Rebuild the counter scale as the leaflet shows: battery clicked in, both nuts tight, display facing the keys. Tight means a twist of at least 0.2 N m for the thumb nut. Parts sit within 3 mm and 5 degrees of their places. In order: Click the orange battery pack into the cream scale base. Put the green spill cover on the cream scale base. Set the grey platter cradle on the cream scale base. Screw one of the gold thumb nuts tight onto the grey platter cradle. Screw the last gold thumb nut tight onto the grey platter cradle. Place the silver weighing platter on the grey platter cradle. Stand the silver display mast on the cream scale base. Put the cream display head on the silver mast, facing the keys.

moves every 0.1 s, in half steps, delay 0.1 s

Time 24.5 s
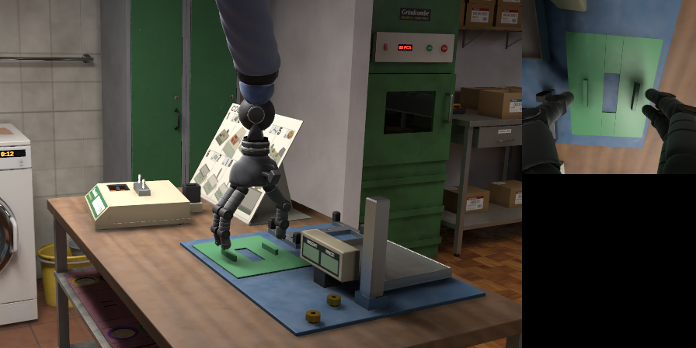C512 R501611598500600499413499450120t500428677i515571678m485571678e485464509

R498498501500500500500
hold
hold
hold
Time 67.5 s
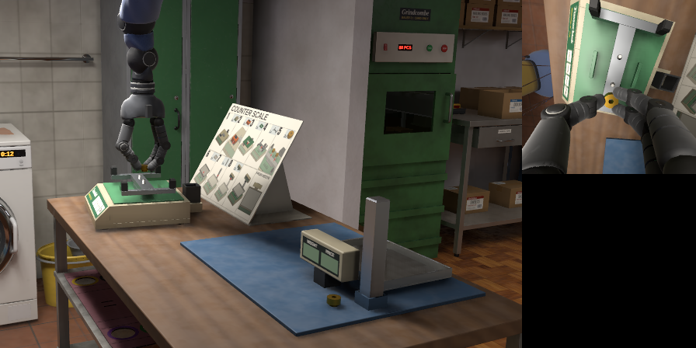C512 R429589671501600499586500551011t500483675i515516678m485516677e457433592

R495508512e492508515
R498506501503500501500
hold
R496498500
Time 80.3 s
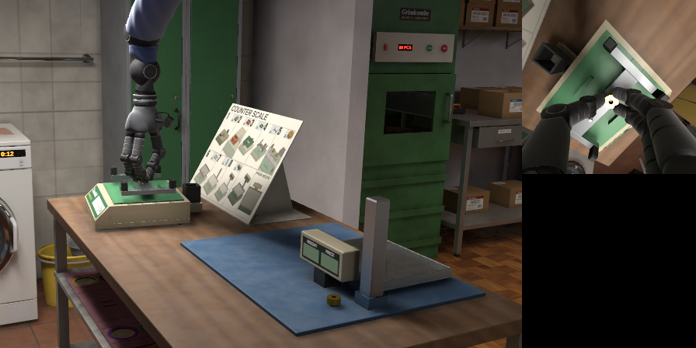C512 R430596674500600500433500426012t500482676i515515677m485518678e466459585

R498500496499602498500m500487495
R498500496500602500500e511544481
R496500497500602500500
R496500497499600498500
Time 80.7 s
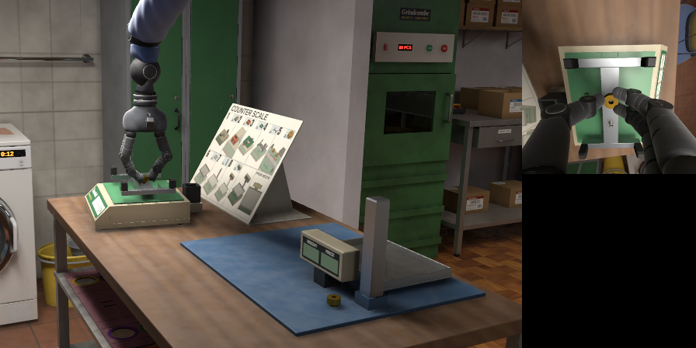C512 R431596673500600500400500492012t500482676i515515677m485518678e468468580

R496500497499600498500
R495500498499598498500e504536489
R495500498499598498500
R495500498499598498500
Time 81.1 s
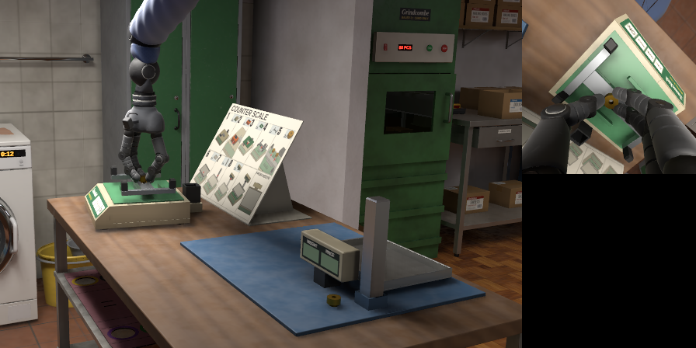C512 R430596672500600500416500554012t500482676i515515677m485518678e469474578

R495500498499598498500e500532491
R495500498499598498500
R494500501499598498500
R494500501500598500500
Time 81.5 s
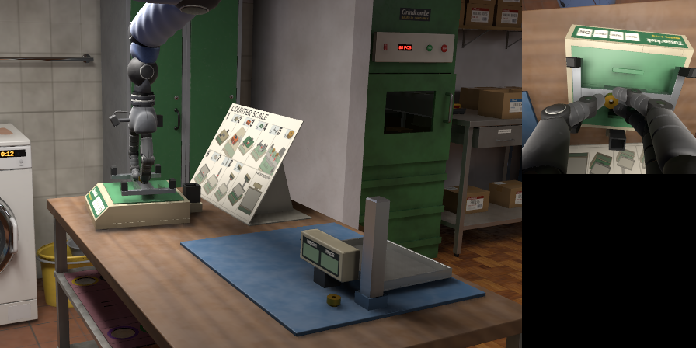C512 R429596672500600500481500598012t500482676i515515677m485519678e469483576

R494500501500598500500e497532495
R494500501499598498500
R495500503499598498500
R495500503499598498500
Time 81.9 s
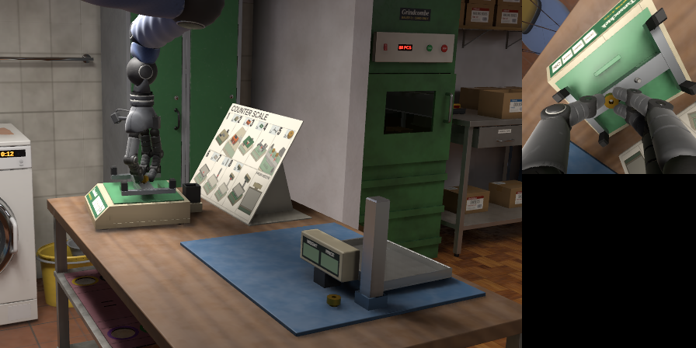C512 R429596673500600500552500585012t500482675i515515677m485519678e468490575

R496500502499590498500e496522500
R496500502500556500500
R497500499500522500500
hold
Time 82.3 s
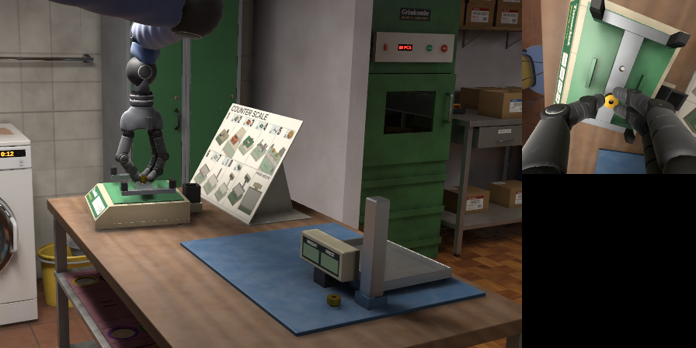C512 R429596673500600500583500556012t500482675i515515677m485518678e468493575

hold
R499500498500486500500t500509496i500495498m500490496e503474505
R500498500500470500500t500503499i500498499m500496499e504454509
R502498499500442500500t500499500i500501500m500501500
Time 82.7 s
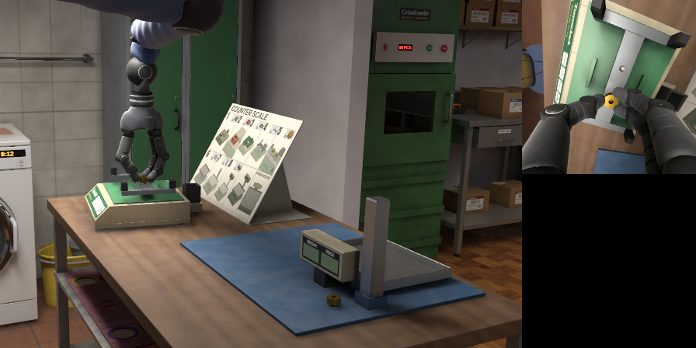C512 R429596673500600500580500560012t500482675i515515677m485518678e468491575

R502496499498416501500t500498500i500502500m500503500e502466508
R502496499498402501500t500497500i500503500m500505500
R500494500500398500500t500496500i500503500m500505500
R498494501500398500500t500495500i500506500m500505500e500462509
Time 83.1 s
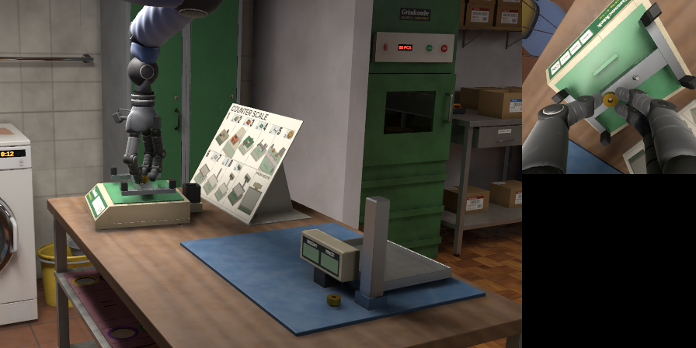C512 R430596673500600500522500597021t500477676i515521678m485522678e469481577

R498494501500400500500t500497500i500506500
R496496502500402500500i500504500
R498498501500402500500i500501500e497468508
R498498501499402503500
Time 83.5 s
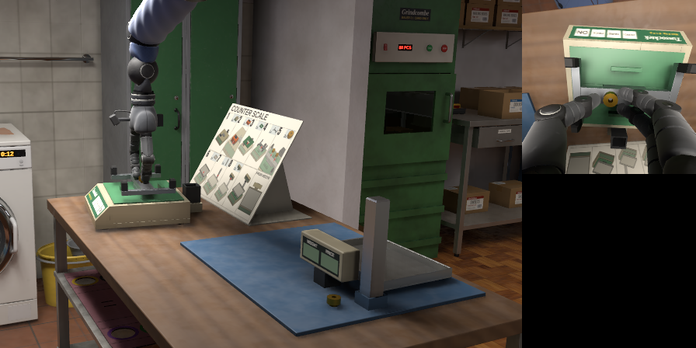C512 R430596673501600500451501587028t500474676i515525678m485525678e468473579

R498496501500402500500
R498498501500402500500t500499500e495466516
R496496502500400500500
R499496503500400500500e492458515
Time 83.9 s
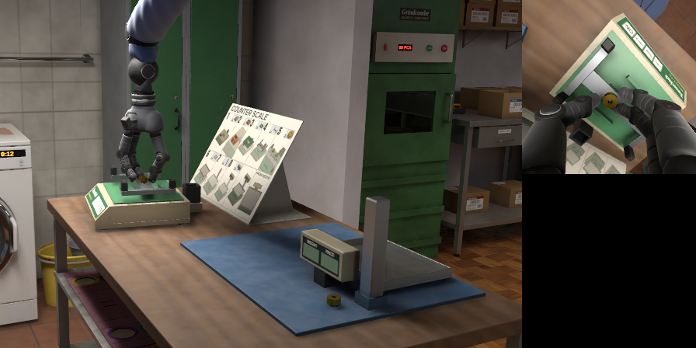C512 R430596673501600500405501531029t500474676i515525678m485525678e467465582

R498496501501400502500e492474511
R496498502500408500500
R496498500500414500500
R496494502500412500500
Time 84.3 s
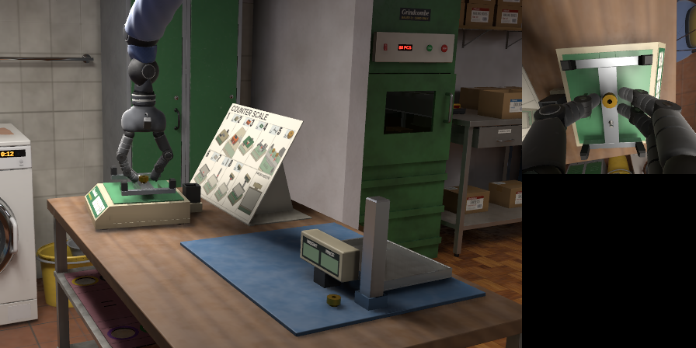C512 R430595673501600500407500463029t500473676i515525678m485525678e465458584

R496498502500404500500
R496498502500398500500
R496496502500396500500e482456522
R496496502500396500500
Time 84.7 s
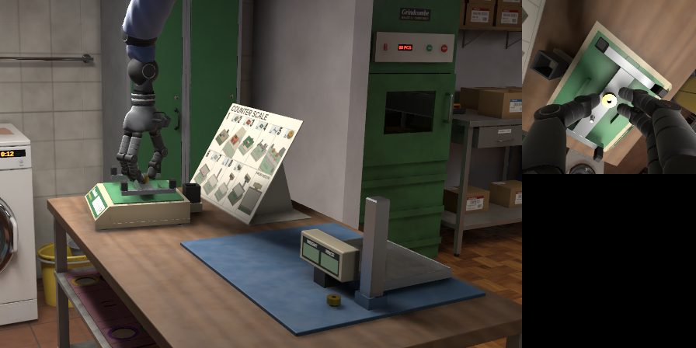C512 R430595673501600500448500415029t500473676i515525678m485525678e463453587

R496498502500398500500
R496500500499398503500e479464521
R497496499501396502500
R497496499500392500500
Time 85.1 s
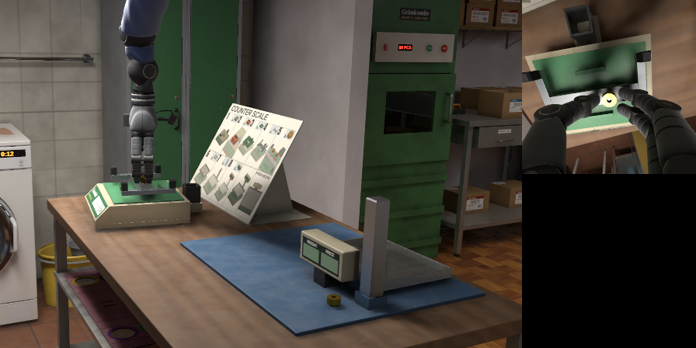C512 R430596673500600500531500405029t500473676i515525678m485525678e458440593

R496496500500392500500e466456530
R496496500500392500500
R495496498501392502500
R497498499501392502500e463462529
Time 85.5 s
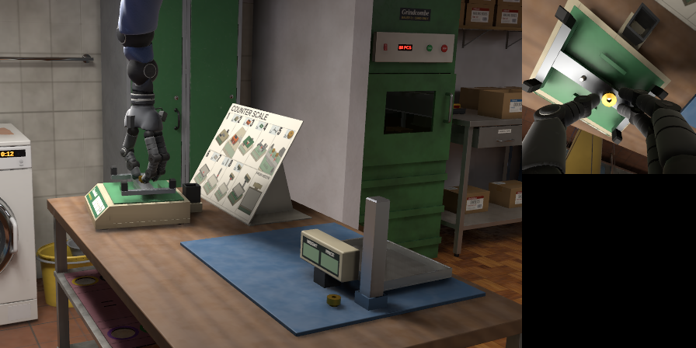C512 R429595673500600500590499457029t500473676i515525678m485525678e450430599

R499498498500394500500
R497498499500394500500
R498498501500418500500
R496498500500456500500e493500508
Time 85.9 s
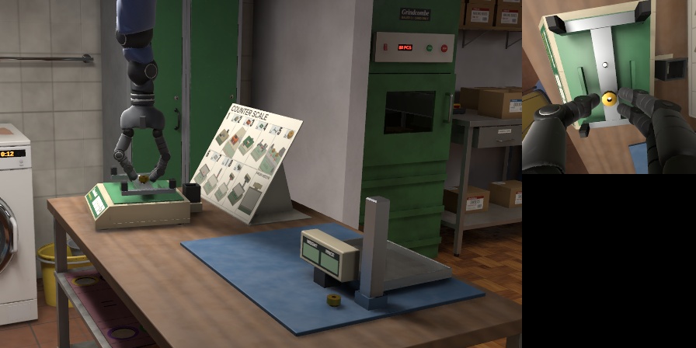C512 R429596673501600499596500528029t500473676i515525678m485525678e441422606

R497498499500484500500
hold
R498498501
R496498502500500500500
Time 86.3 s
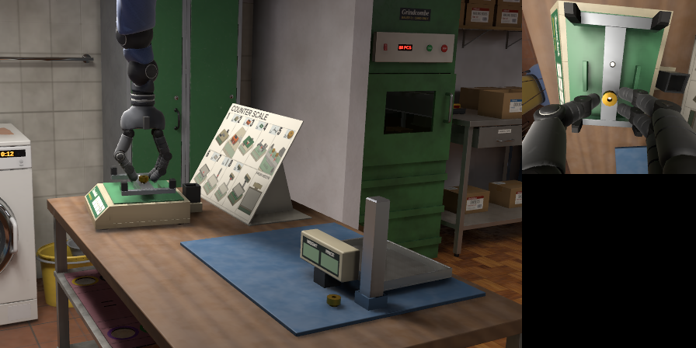C512 R430596673500600500594500535029t500473676i515525678m485525678e442422605

hold
hold
R496498502500504500500t500508500i500496500m500496500e511514495
R495498503500510500500t500509500e518524491
R495500503500520500500t500504500i500496500m500496500e522526487
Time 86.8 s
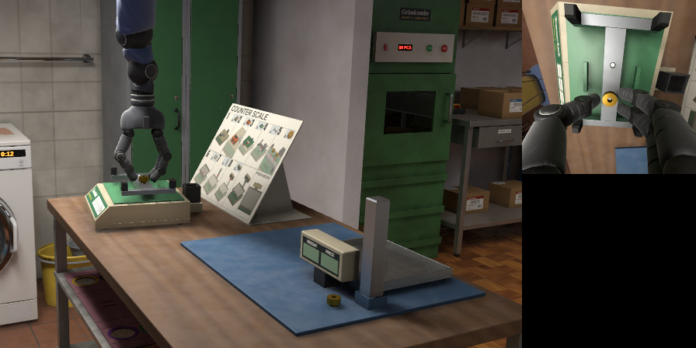C512 R429596673500600500594500533023t500477676i515523678m485523678e443424604

R494500505500532500500t500498500i500496500m500496500
R496500504500556500500i500496500m500496500
R496498504499586498500i500496500m500501500
R497498504499602498500t500509497i500495498m500494498
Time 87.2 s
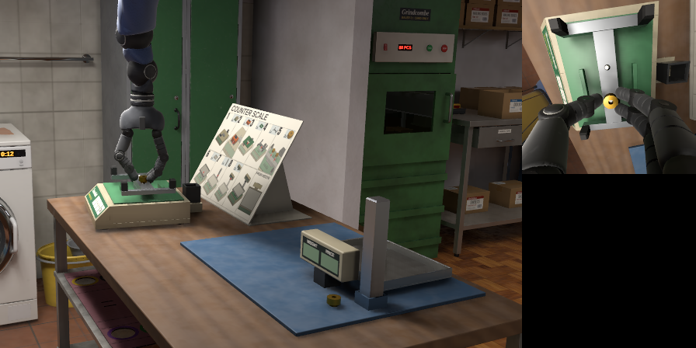C512 R429596674500600500600500509020t500478676i515519678m485521678e447428602

R499498503500606500500t500519493i500490495m500487495
R498500501500608500500t500523491i500486494m500481493e534550474
R498500501499608498500
R498498501499606498500m500479492
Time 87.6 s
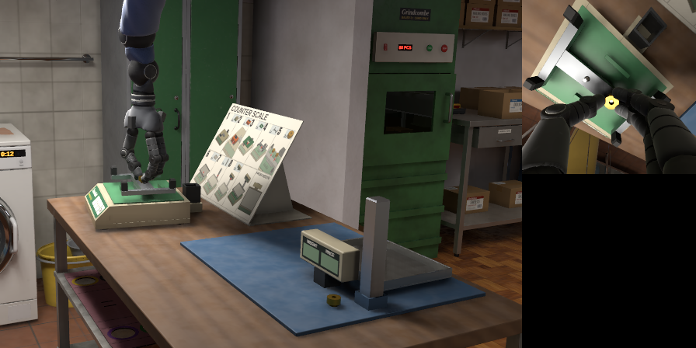C512 R429596674500600500577500437012t500483675i515514675m485521678e455438596

R497500499499606498500
R499500498499608498500t500518492m500479492
R496500497500604500500t500517492i500492497m500480492e521548479
R496500497500602500500
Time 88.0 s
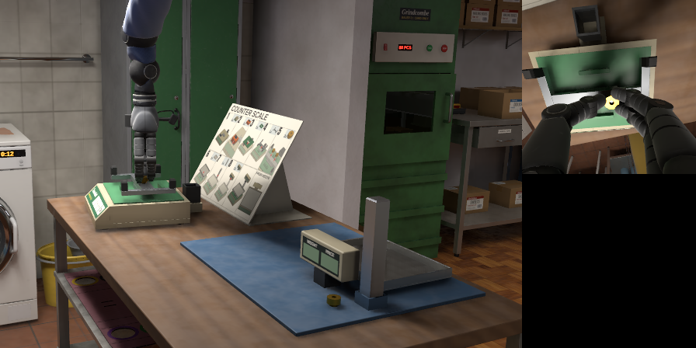C512 R430596674500600500499500400010t500484675i515512675m485521678e462450589

R495500498499602498500t500517493i500493498m500480493
R495500498499604498500t500516493
R493500499500602500500m500481493e513548482
R493500499500602500500i500494498
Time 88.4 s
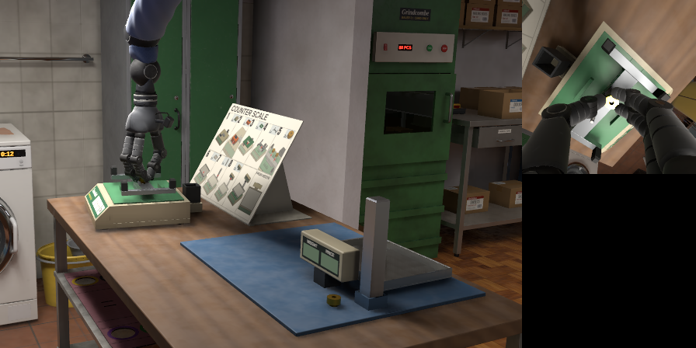C512 R431596674500600500430500429010t500483675i515512676m485521678e466460584

R494500501500602500500
R492500502500602500500t500515493i500495498m500482493e508546485
R492500502499602498500t500514494m500483494e504542494
R493500504499600498500i500496499e502540495
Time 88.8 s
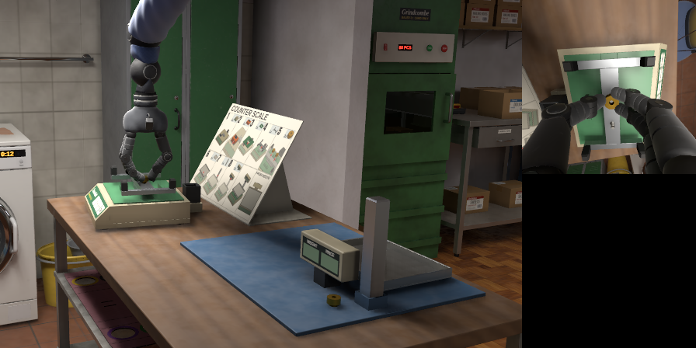C512 R431596673500600500400500496011t500483675i515512676m485521678e468468581

R493500504500598500500e504544489
R493500504502598499500e502542490
R493502504501598497500e501538493
R494502505499598498500e499540494
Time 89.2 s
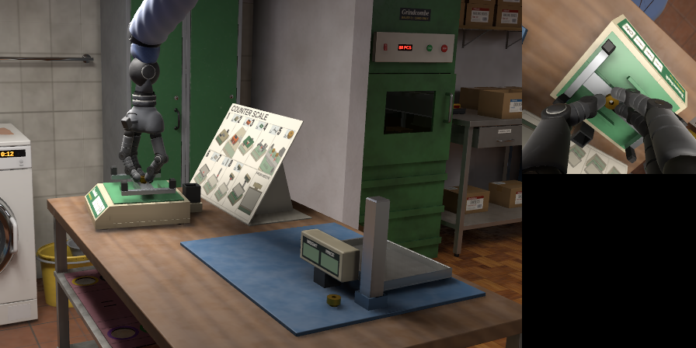C512 R430596672500600500418500557011t500483675i515512676m485521678e469475578

R494500505500598500500e499538494
R494500505502598499500e499534494
R496502504501598497500t500514494i500498499m500484494e497536495
R496500506499598498500
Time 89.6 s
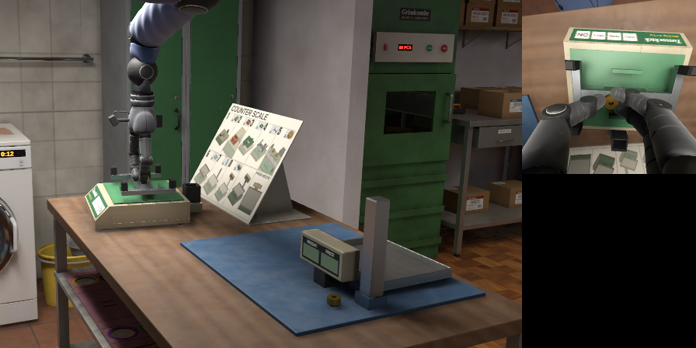C512 R429596672500600500485500599011t500483675i515512676m485521678e469484577

R496502506500598500500
R496502506502598499500e496532497
R497500504501598497500t500515494
R497500504499596498500
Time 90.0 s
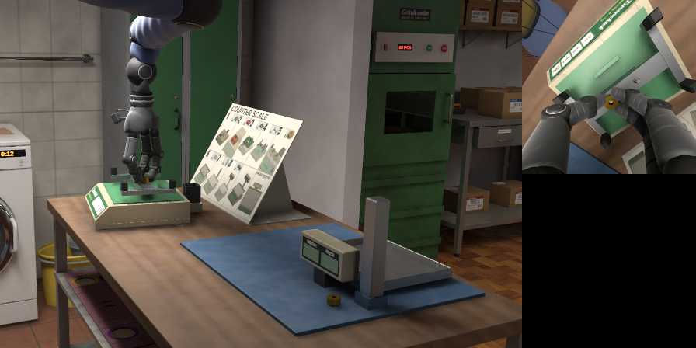C512 R428596673500600500555500583011t500483675i515512676m485521678e468490576

R497502504500572500500
R498502501500534500500
hold
hold
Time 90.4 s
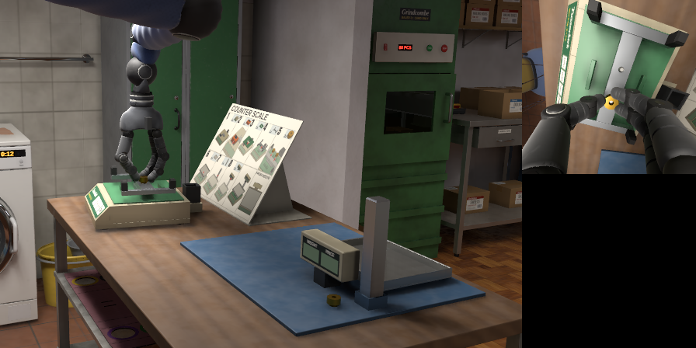C512 R428596674500600500585500553011t500483675i515512676m485521678e467494575

R500500500499486498500t500511496i500498500m500488496e502472508
R502500499500470500500t500503499i500499500m500496499e505448511
R502500499500442500500t500499500i500501500m500501500
R504498498500416500500t500498500i500503500m500503500e503466505
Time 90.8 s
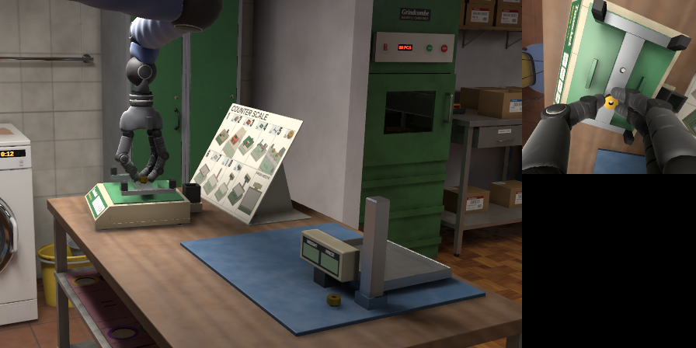C512 R428596674500600500576500565012t500481676i515512676m485521678e468486577

R504498498500402500500t500498500i500504500m500504500
R503494501500400500500t500497499i500506500m500505500e503462505
R500496500500400500500t500496500i500509501m500502500
R498494501500400500500t500495500i500510501
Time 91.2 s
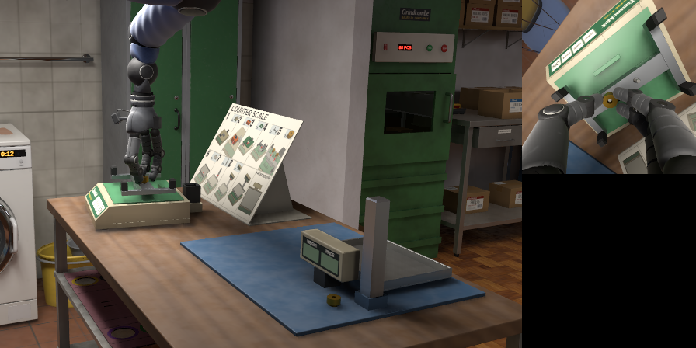C512 R430596673501600500516500599022t500477676i515518676m485525678e468479578

R496496502501400502500i500506502e498464510
R498498501500400500500t500499501i500502501
R498498501500400500500
R499498503500398500500
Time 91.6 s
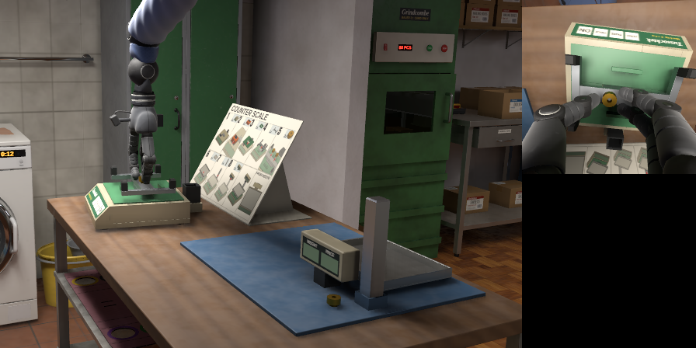C512 R430596673501600500453501588029t500473676i515525678m485525678e468473580

R498496501498398501500
R498496501500398500500
R498498501501400502500e490452516
R498498501501402502500e491464513
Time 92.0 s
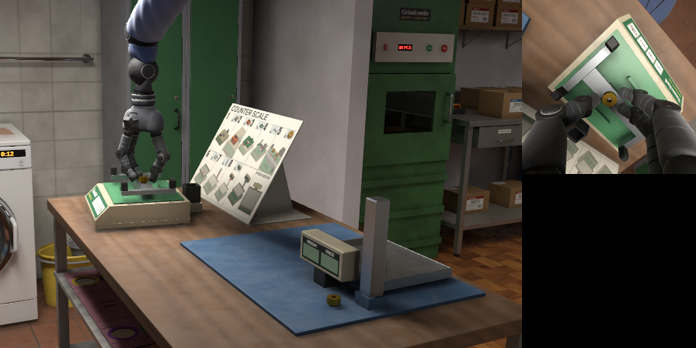C512 R430596673501600500405501532029t500474677i515525678m485525678e467466582

R497496504500408500500
R496498502500412500500
R498496501500408500500
R498496501500402500500
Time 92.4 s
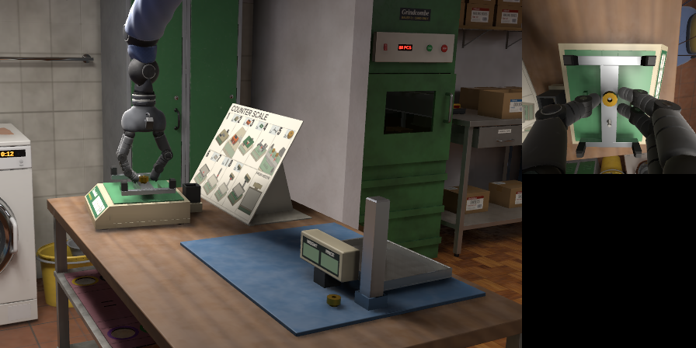C512 R430596674500600500410500456029t500474677i515525678m485525678e464456586

R496496500500400500500
R494498501500398500500
R496498500500396500500e478456524
R498496501500396500500
